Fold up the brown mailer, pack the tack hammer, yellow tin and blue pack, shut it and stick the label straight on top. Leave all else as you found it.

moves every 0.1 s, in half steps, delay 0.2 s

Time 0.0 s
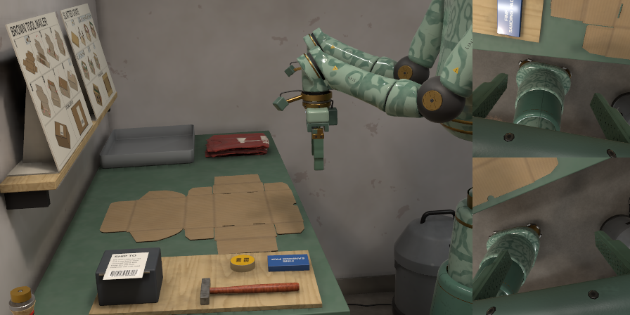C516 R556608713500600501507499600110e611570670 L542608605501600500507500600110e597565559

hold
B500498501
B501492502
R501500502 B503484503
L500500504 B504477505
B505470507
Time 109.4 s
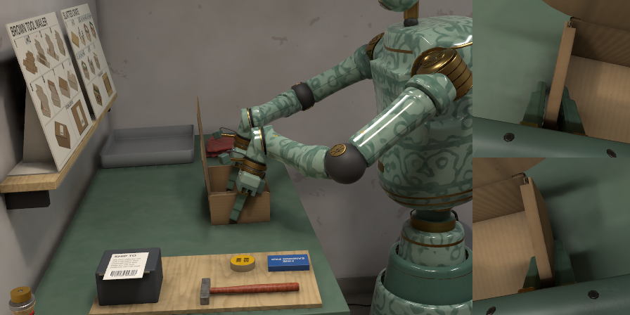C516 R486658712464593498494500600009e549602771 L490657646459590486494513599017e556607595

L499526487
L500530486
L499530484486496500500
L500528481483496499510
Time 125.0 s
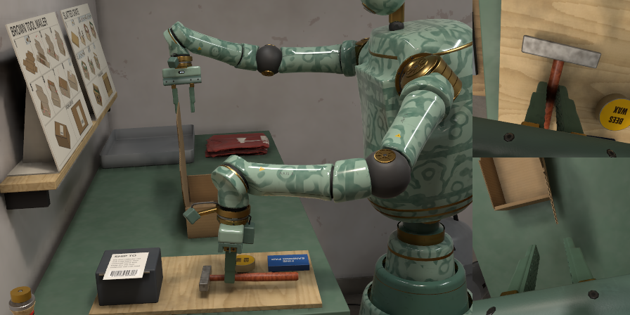C516 R457599712504598479400502493034e521567743 L489649552491600501508500600013e565592536

L507456595499536498500
L511472604499538498500
L512480606500538500500
L512486606502538499500
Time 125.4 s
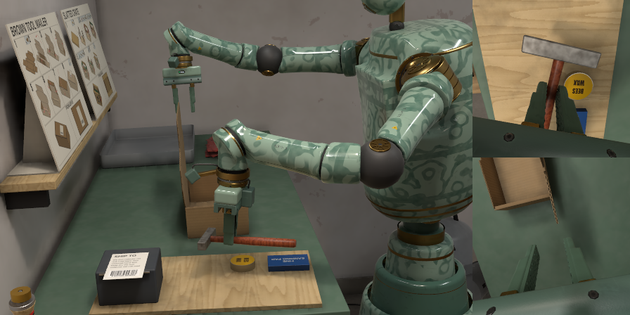C516 R457599712504598479400502493034e521567743 L490637569492600502530501595013e560590538

L512488606502538499500
L507486606500536500500
L507488606500536500500e456512551
L503490607501534502500
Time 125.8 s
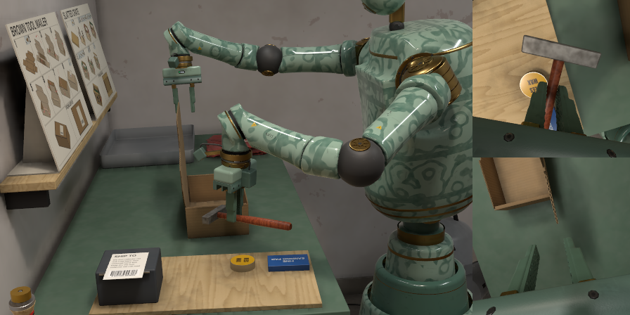C516 R457599712504598480400502493034e521567743 L492634592493600504556500583013e551591546

L499494609503532501500
L495498605502530499500
L490500605500528500500
L487502605500524500500e461508585
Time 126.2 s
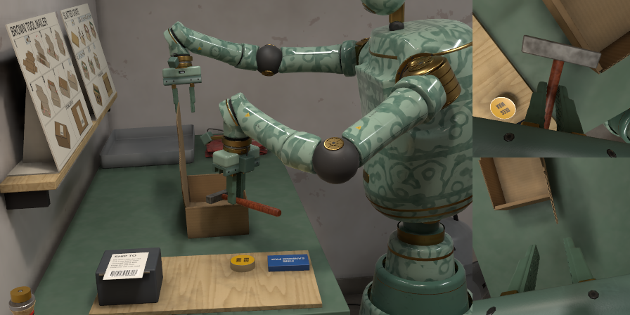C516 R457599713504598480400502493034e521567743 L493633613494600506573500568013e544593556

L484502602501522502500e466510589
L483504600501522502500e473506592
L480506600501522502500e478502596
L479506603501522502500
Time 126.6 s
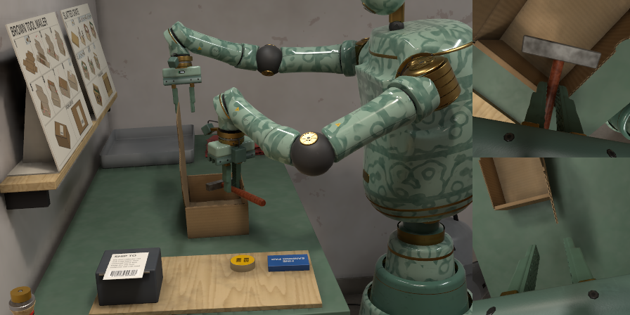C516 R457599713504598479400502493034e521567743 L490634636496600507585500552013e535594575

L479506603501520502500
L479506603501520502500
L481506594501520502500
L488502557
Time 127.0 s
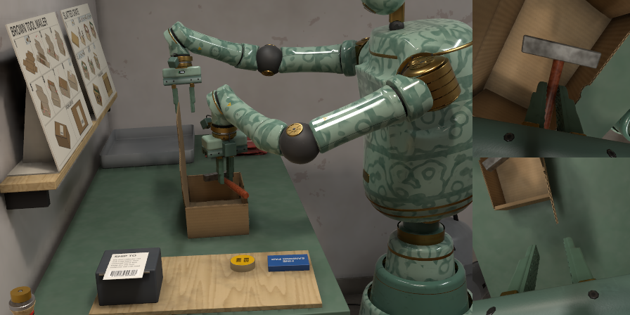C516 R457599713504598479400502493034e521567743 L485636661497600508594499535013e530592603

L497498518
L501498497500500500500
hold
L500498500
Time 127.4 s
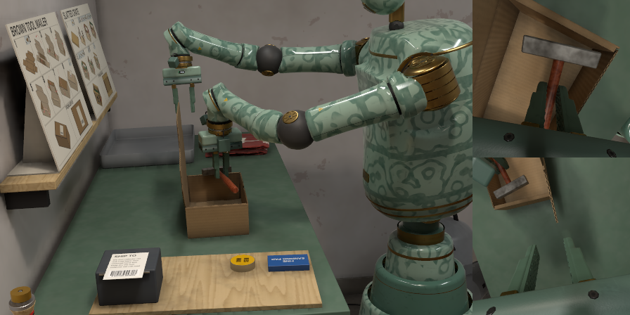C516 R457599713504598479400502493034e521567743 L483636671497600509596500528013e531590611

hold
L500502500
L499526498
L502552499
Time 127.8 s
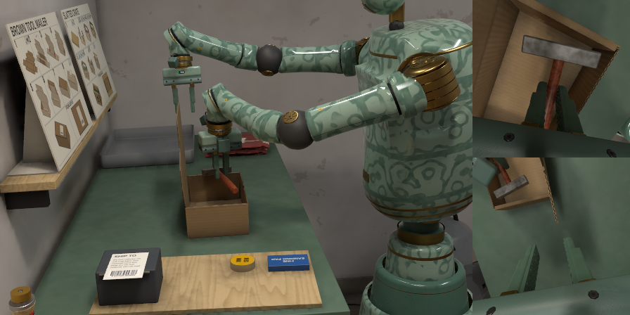C516 R457599713504598479400502493034e521567743 L483637671498600508596500528013e531590612

L503566501
L502564499
L502560499
L502554499
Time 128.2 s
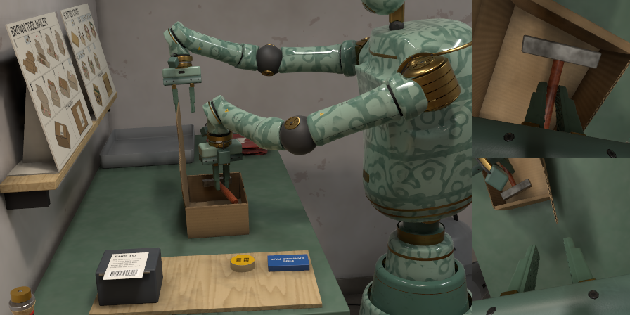C516 R457599713504598479400502493034e521567743 L483649671498600508596500528013e533596614

L500540500
L500526500
L502510499
hold
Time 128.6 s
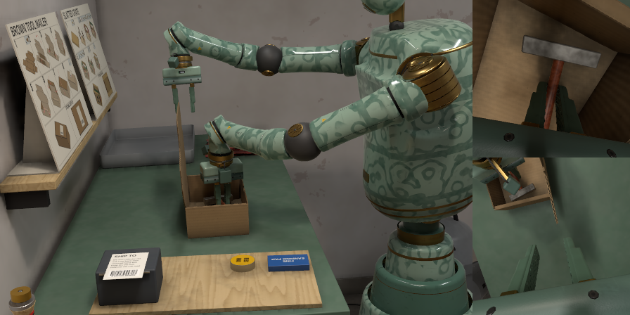C516 R457599713504598479400502493034e521567743 L483659671498600508596500528014e535599616

L502506499
hold
hold
L500498500
hold
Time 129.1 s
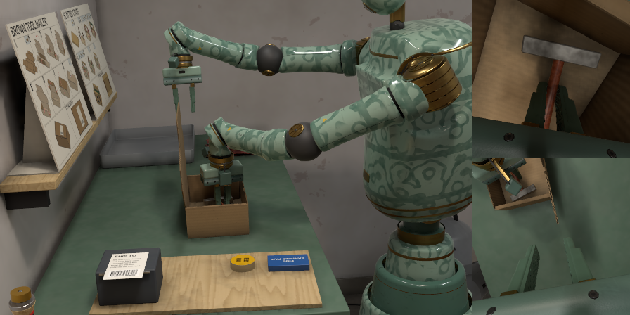C516 R457599712504598479400502493034e521567743 L483659671497600508596500528013e535599616

hold
hold
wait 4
L502498499500500500510
L502498499500500500509
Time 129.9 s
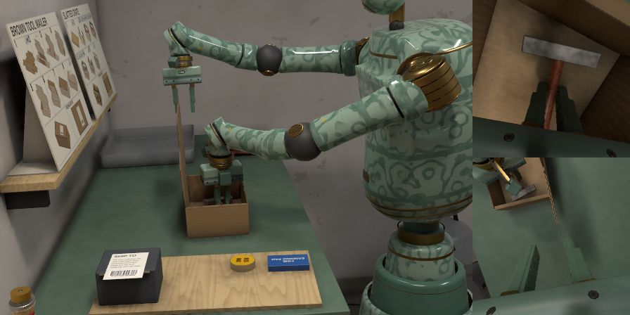C516 R457599713504598479400502493034e521567743 L482659671498600508596500528013e535599616

hold
hold
hold
L502472499
L502428499
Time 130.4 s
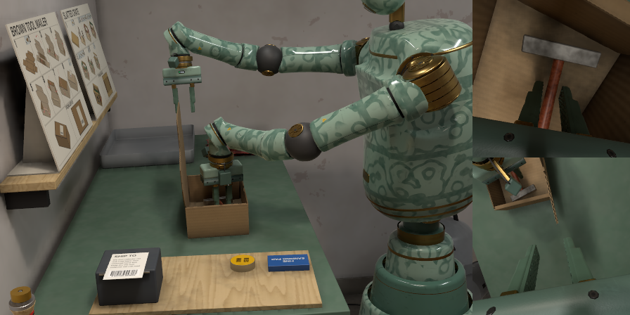C516 R457599713504598479400502493034e521567743 L482659671498600508596500528022e535599616

L502398496
L505390492500496500507
L508416471500486500500
L514452439501474502507
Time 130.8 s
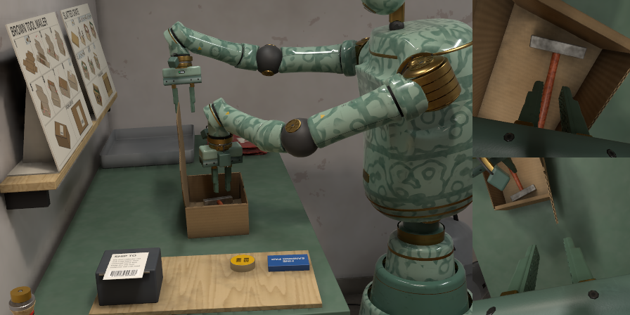C516 R457599713504598479400502493034e521567743 L483641670497600508596500529029e532593611

L519480417501466502500
L520492412503462501507
L521498414503462501500
L523500412500462500506
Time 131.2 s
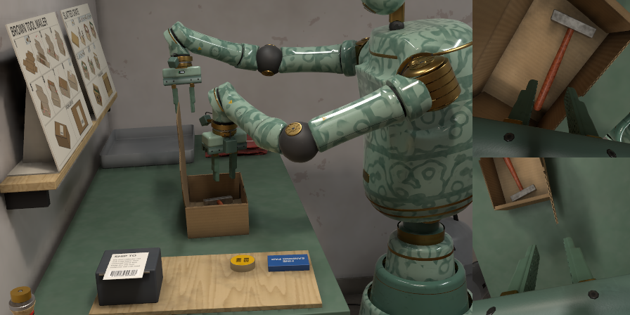C516 R457599712504598479400502493034e521567743 L486634655493599509586502551043e531595593

L522498411500462500500
L520498412503462501507
L520500412503462501500
L523500412502462499507
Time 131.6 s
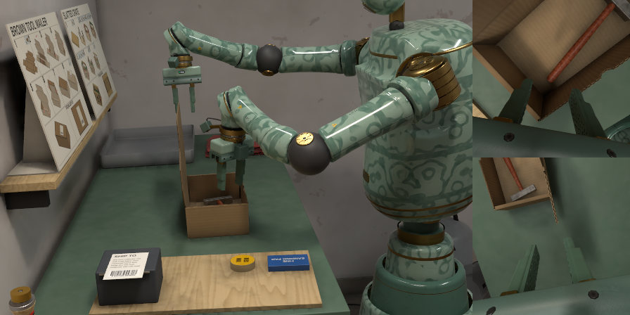C516 R457599713504598479400502493034e521567743 L490633636489599508568502573056e536595573

L523498412500462500500
L520498412501462502506
L520498412501462502500e546496434
L521498414501464502507
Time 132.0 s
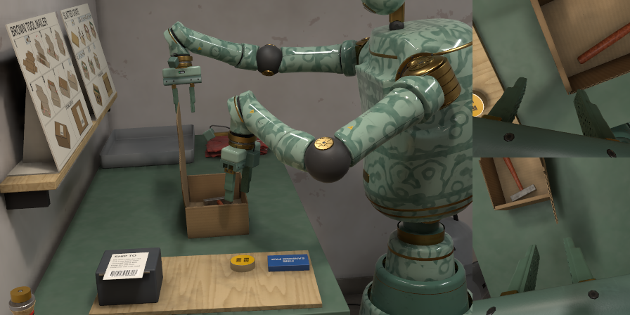C516 R457599713504598479400502493034e521567743 L494633619487599506548502588070e542594560

L521498414501464502500
L520498412501462502505
L519506410503466501500
L518514408503470501500
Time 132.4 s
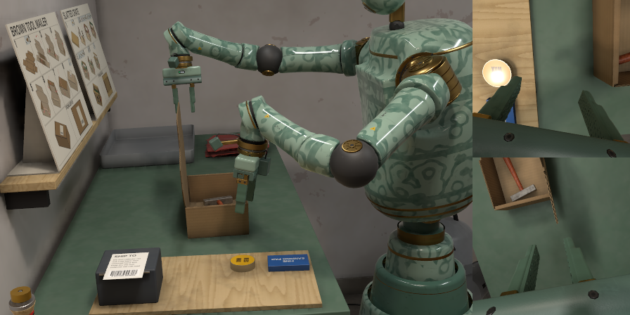C516 R457599713504598479400502493034e521567743 L498633600483599503522501598082e552592546

L517528414500478500500
L512544424498488501500
L505538447
L502518477
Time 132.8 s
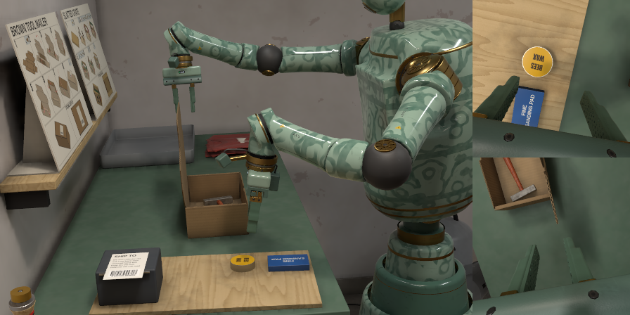C516 R457599713504598479400502493034e521567743 L502639579482598500501500600081e568590533

hold
hold
L498502501
L484522501
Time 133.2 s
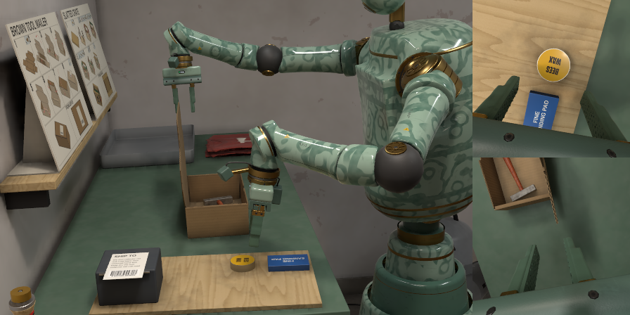C516 R457599713504598479400502493034e521567743 L502642576482598500501500600081e570591532

L472542501
L471550502
L477548500500500500500
L488542500
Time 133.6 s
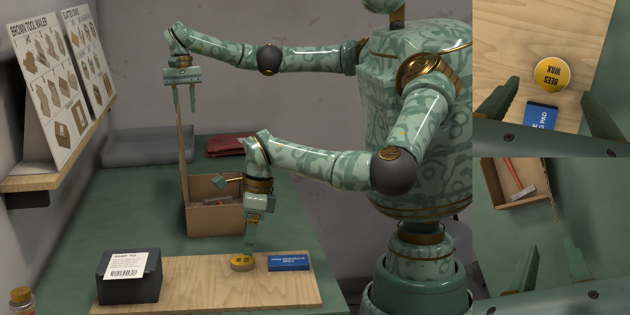C516 R457599713504598479400502493034e521567743 L497649576483598500501500600081e567595536

L497536502
L500522500
hold
hold
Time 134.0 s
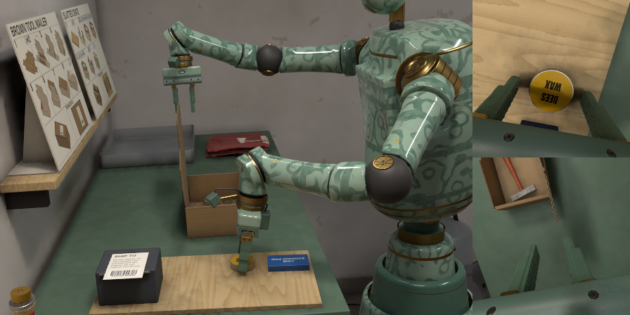C516 R457599712504598479400502493034e521567743 L496657577483598500501500600081e567599538

L501498502500500500496
hold
L500498500500500500496
hold
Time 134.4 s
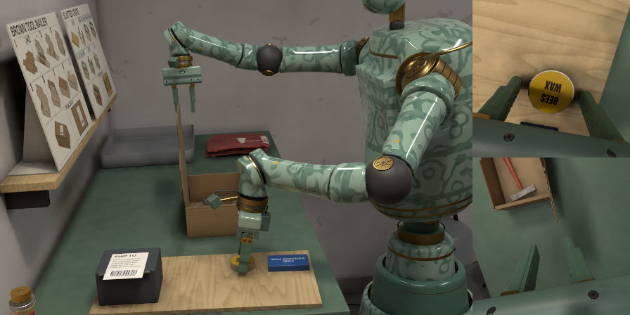C516 R457599713504598479400502493034e521567743 L496657577483598500501500600077e567599538

L502498499500500500496
hold
L501500502500500500496
hold
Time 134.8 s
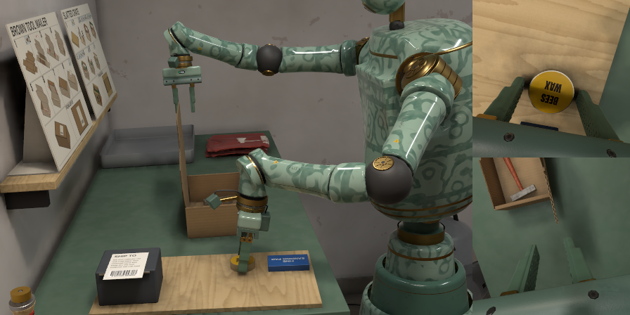C516 R457599713504598479400502493034e521567743 L496657576483598500501500600069e567598538

L500500500500500500496
L502498499
L502498499500500500496
hold
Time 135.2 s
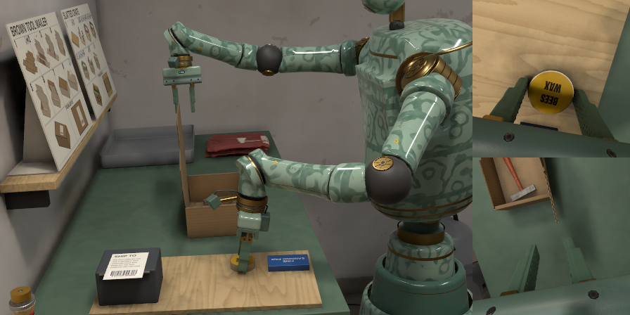C516 R457599713504598479400502493034e521567743 L496657577483598500501500600061e567599538

L500500500500500500496
hold
L501498502500500500496
hold
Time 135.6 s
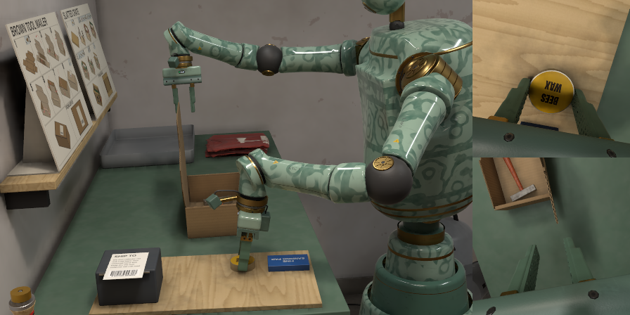C516 R457599713504598479400502493034e521567743 L496657576483599500501500600055e567599538

L500500500500500500496
hold
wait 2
L500470504
L501438513
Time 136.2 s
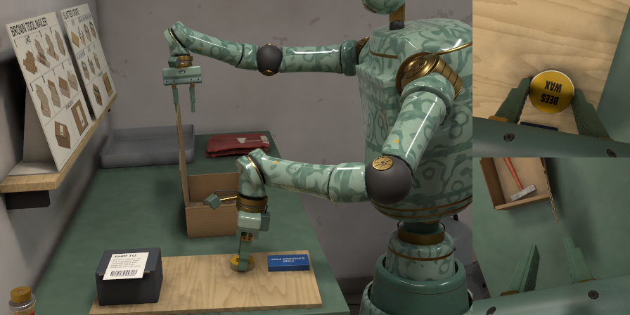C516 R457599713504598479400502493034e521567743 L496657577483599500501500600055e567599538

L499418529
L499416543500498500500
L497430568500496500500
L496450588500496500500e446494538
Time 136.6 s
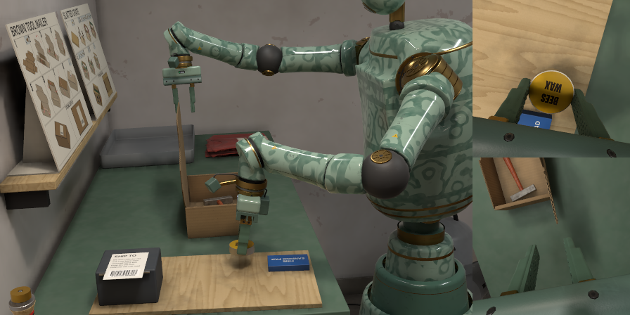C516 R457599712504598479400502493034e521567743 L495646580483598500501500600055e564594537

L494468596500496500500
L491480600502496499500
L487486600502496499500
L481490599
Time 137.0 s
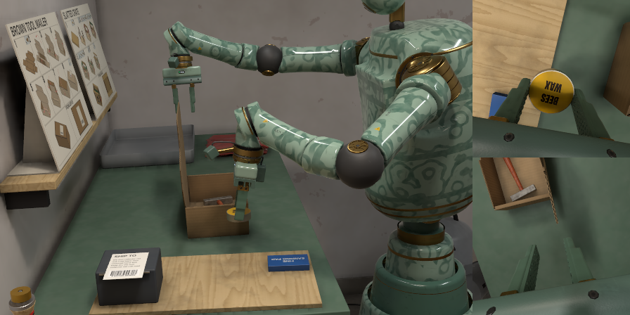C516 R457599713504598479400502493034e521567743 L494634600483598499497501600055e550591548

L475496596501498502500
L469500595501498502500e453506583
L465502595501498502500
L463502592501498502500
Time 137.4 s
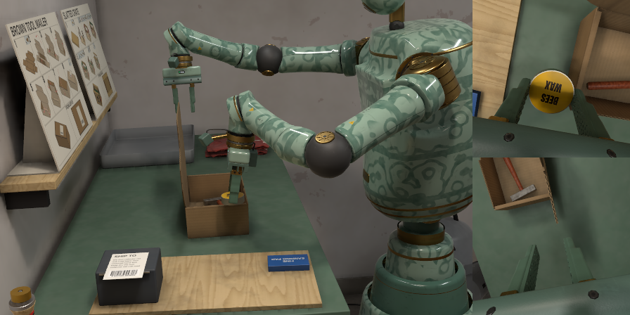C516 R457599713504598480400502493034e521567743 L489633621483599499495501600055e538591565

L462504590501498502500
L460506591
L459506589
L460506591501498502500
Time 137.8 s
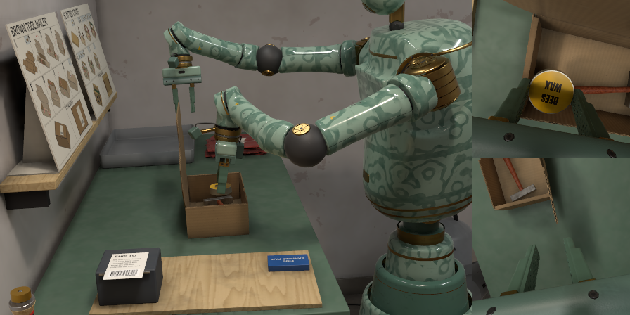C516 R457599713504598480400502493034e521567743 L481634641483599498493501600055e530590586

L458506592
L460506584
L477504550
L492500517
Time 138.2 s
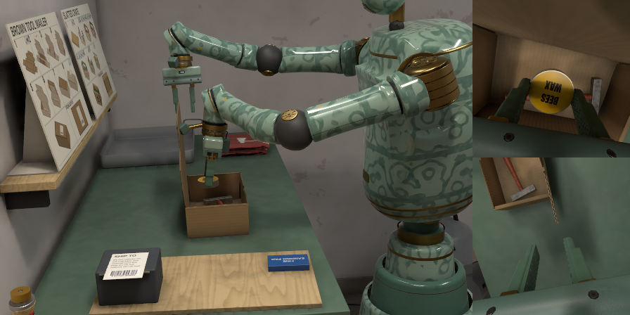C516 R457599713504598479400502493034e521567743 L472635661484599498492501600055e529585611

hold
hold
hold
hold
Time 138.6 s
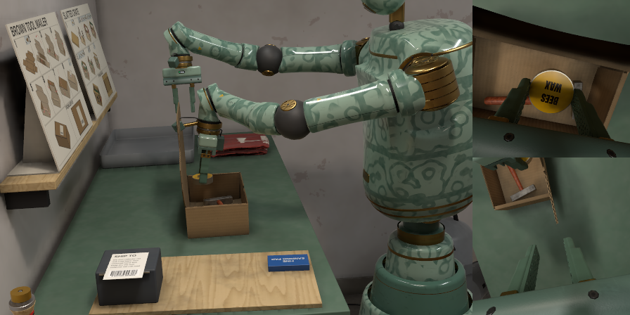C516 R457599712504598479400502493034e521567743 L470636665482598498492500600055e530585614

L502528499
L502558499
L500568500
L500564500
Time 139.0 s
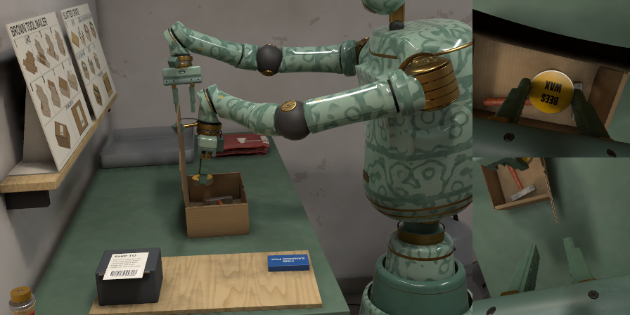C516 R457599713504598479400502493034e521567743 L470640665483598498492500600055e531588615

L503560501
L502556499
L502542499
L500526500
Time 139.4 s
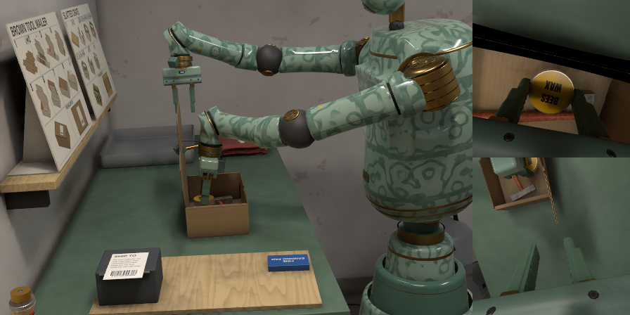C516 R457599713504598479400502493034e521567743 L470654665483598498492500600055e533593618

L502514499
hold
hold
hold
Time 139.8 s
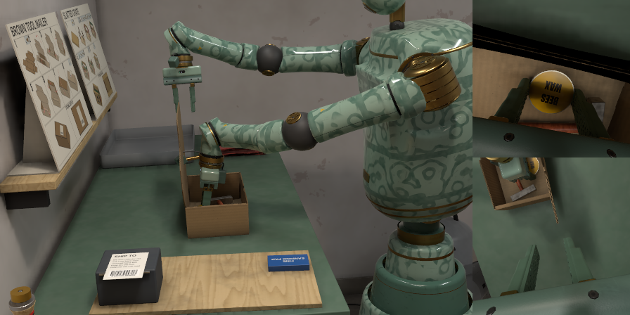C516 R457599713503598479400502493034e521567743 L470659665482598498493500600055e534593619

L500500500500500500500
hold
hold
hold
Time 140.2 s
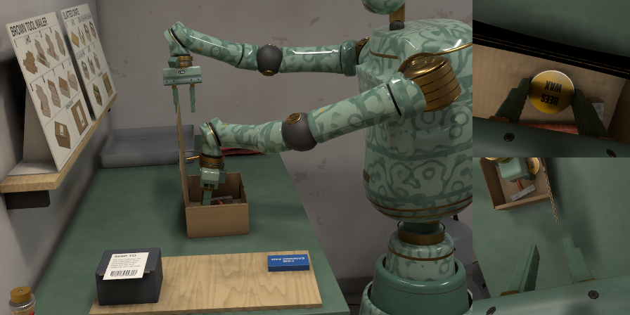C516 R457599713504598479400502493034e521567743 L470659665482598498493500600055e534593619

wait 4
L500498500500500500490
hold
L502498499500500500510
L503500501
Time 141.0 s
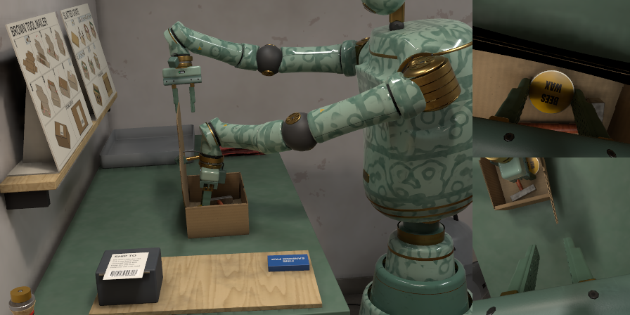C516 R457599713504598479400502493034e521567743 L470659665482598498493500600054e534593619

L503504501
L503490501501500497500
L502468499
L502436499
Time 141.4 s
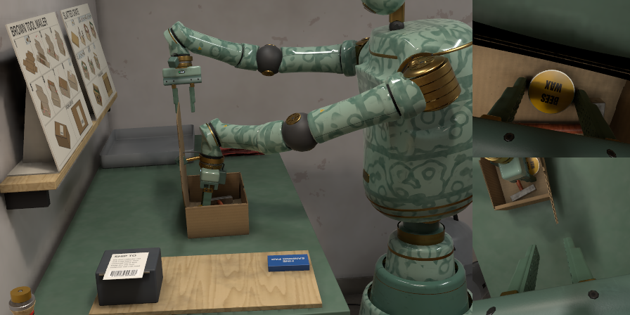C516 R457599713504598479400502493034e521567743 L470658666483598498493500600064e534593619

L502408499
L509402487
L521412470500500500503
L537438446499500498500e488498413
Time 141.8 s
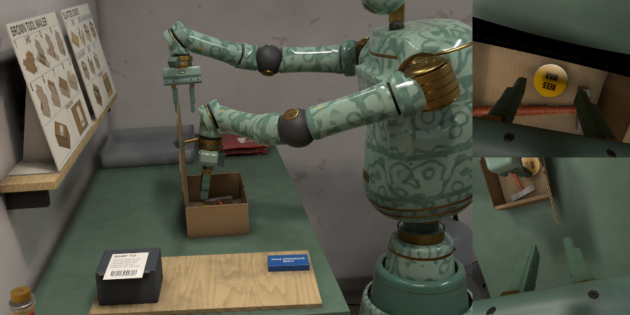C516 R457599713504598479400502493034e521567743 L470644665483599499493500600064e532590616

L554474424500502496500e497512393
L563494411500504496500
L566500409500504496503
L568500408499502494500
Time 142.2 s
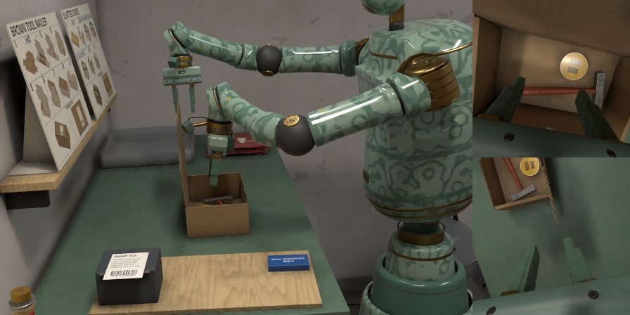C516 R457599713504598479400502493034e521567743 L481633650484599499494500600067e530591591

L566500409499502494500
L566500409499502494500
L566500409499502494504e545502406
L566500409500504496500
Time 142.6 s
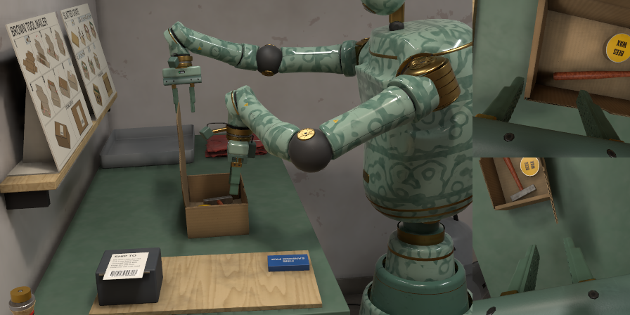C516 R457599713504598479400502493034e521567743 L495633630486599499496500600070e537592568

L566500409500504496500
L568500408500502493500
L568500408499502494504
L566500409499502494500
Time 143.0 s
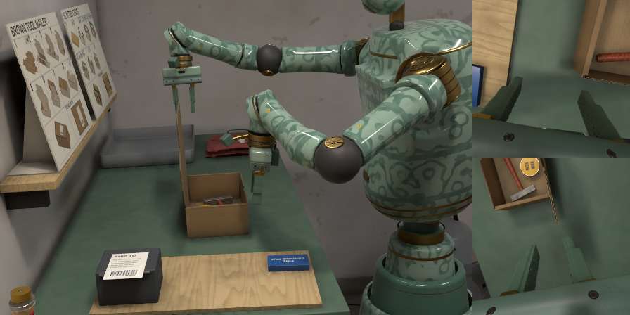C516 R457599713504598479400502493034e521567743 L509633611489599500499500600074e549591548

L566502409499502494500e588488429
L561508412500502496500
L552516413500502496500
L538530417
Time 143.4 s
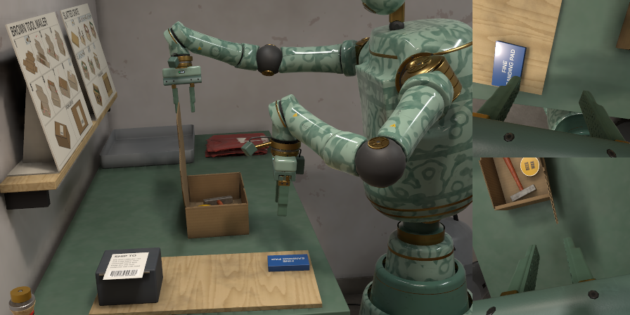C516 R457599713504598479400502493034e521567743 L522634592492600500500500600078e568588532

L523544427499502498500
L509538447
L502518477
hold
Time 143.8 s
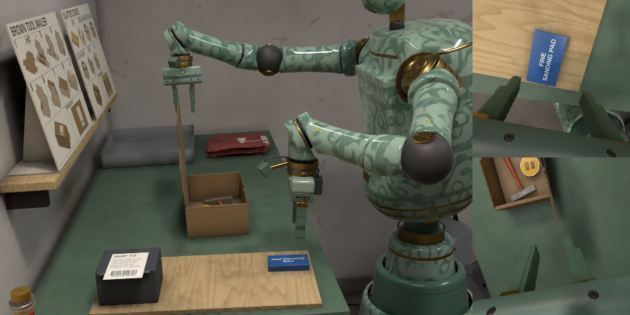C516 R457599712504598479400502493034e521567743 L527641576493600500501500600078e583585525

hold
L498502501
L485522498
L470542497500498500500
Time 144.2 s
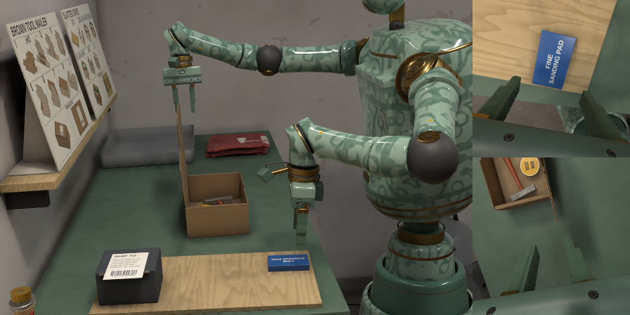C516 R457599713504598479400502493034e521567743 L527642576493600500501500600078e583585525

L469550500
L477548500
L487542499
L496536500
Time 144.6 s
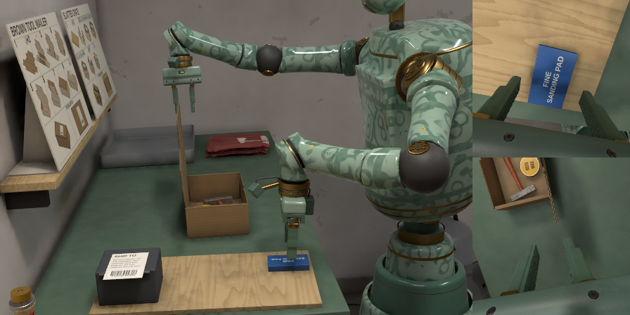C516 R457599713504598479400502493034e521567743 L521652575493600500501500600078e580591528

L500520500
hold
hold
L501498502500500500497
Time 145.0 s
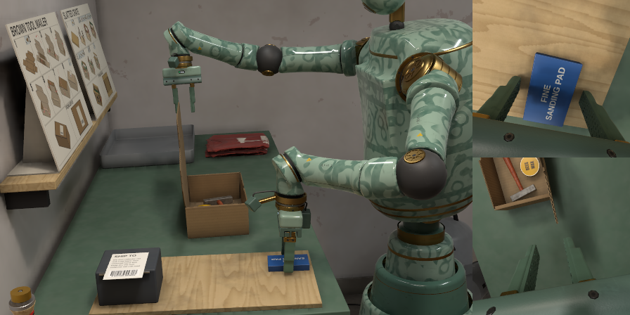C516 R457599713504598479400502493034e521567743 L521658575493600500501500600078e580593529

L501500502500500500496
L500500500500500500497
hold
L502498499500500500497
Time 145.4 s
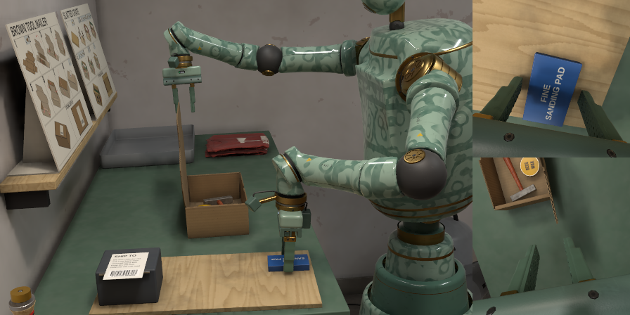C516 R457599713504598479400502493034e521567743 L521658575493600500501500600072e580594529

hold
L501498502500500500497
hold
L500500500500500500497
